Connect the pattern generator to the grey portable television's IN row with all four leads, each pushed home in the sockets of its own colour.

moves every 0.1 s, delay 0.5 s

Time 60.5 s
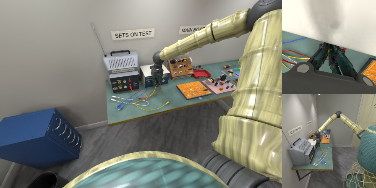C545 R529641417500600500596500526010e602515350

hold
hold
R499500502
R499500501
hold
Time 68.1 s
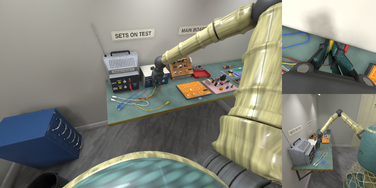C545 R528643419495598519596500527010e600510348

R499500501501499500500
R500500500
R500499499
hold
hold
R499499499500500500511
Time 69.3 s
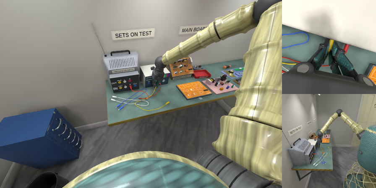C545 R528644419494598519596500527011e600509346

R488474481502490499500e508487485
R479473476503483497500e504486486
R470477474504477496500e496485490
R464483475505473495500e488486495
R462488476505472495500e483488500
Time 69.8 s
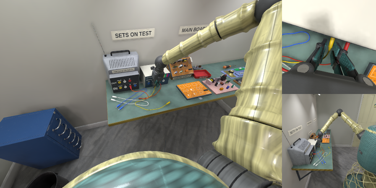C545 R528642417494598520596500528021e601508345

R462491477505473495500e481490502
R462493478505473494500e478491503
R462494479504472494500e478493504
R463494480503472494500e479495505
R465495480502472493500e480498507
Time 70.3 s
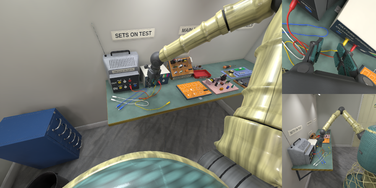C545 R516629405492597524581492558044e600500339

R466496480500472493500e482502509
R467498482497473493500e483506512
R470501483496473493500e484510514
R472503485496473493500e484512516
R474505486495473493500e484515517
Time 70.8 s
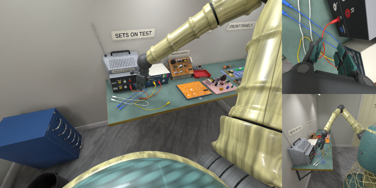C545 R495625394490596528539478589044e587495341

R474507486495472493500e483516517
R475509487495472494500e482518518
R476510488495473494500e481518518
R477514488494474495500
R479519489494475496500
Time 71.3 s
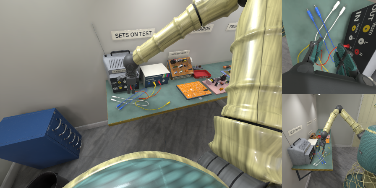C545 R478625384491598519486480597044e577498347

R483524491496479497500
R487526493497485498500
R493524496498492499500e488518512
R497518498499497500500
R500509500
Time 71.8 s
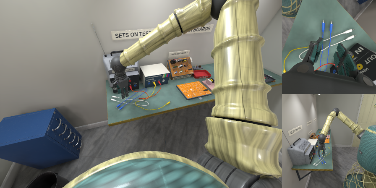C545 R465630377497600505438494578044e566508357

hold
R500499499500500500500
hold
R500501500502500499480
R500503501507502494500
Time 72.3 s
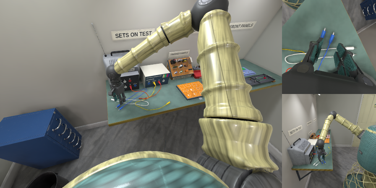C545 R459643374500600499421501561044e558517364

R500507501511504491500
R499511500510503492500
R500513501507502495500
R501513502504501498500
R500511500e492506502
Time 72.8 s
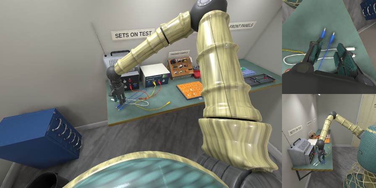C545 R459644374500600500421500561042e557517364

R499506499
hold
R500501500500500500476
hold
hold
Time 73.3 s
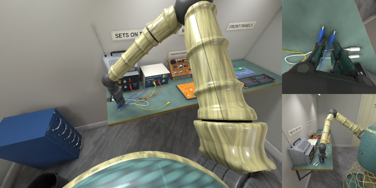C545 R459650375512598514424500565024e540511361

hold
hold
hold
R501490500501502500500
R504480501501504501500
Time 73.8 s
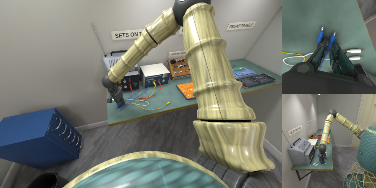C545 R459651375512598514424500565011e540512362

R510472504502510504500e523483491
R517471507504516506500e531481488
R523475510505521508500e535480486
R526480510505525510500e535482485
R527484510504526510500e535485486
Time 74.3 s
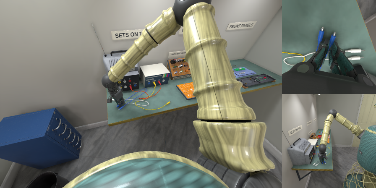C545 R459650374512598515425500566010e541511361

R528487511503526510500e534488487
R528489512502526510500e535491488
R529490511501527510500e535494488
R529491511499527509500e535497488
R529492512497527508500e534500490
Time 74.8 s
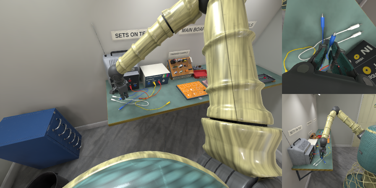C545 R469636379505598519450486586010e557501354

R530493512495527506500e532503492
R530495512493527504500e530505494
R529497513492527502500e525508497
R529499513491527501500e520508498
R527501513490527500500e515507499
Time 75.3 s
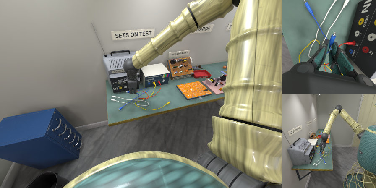C545 R485630385496598521501479598010e576497347

R526502514490527499500e510507501
R525504515490526497500e504507504
R524506515491526496500e500507506
R523509516491526495500
R521511517491524494500
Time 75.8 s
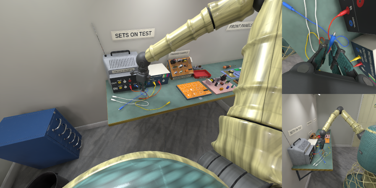C545 R501628391497599510551493586010e592501344

R517517517493521494500
R512522517495516495500
R506520514497509497500
R501516509499504499500e495512510
R500509504
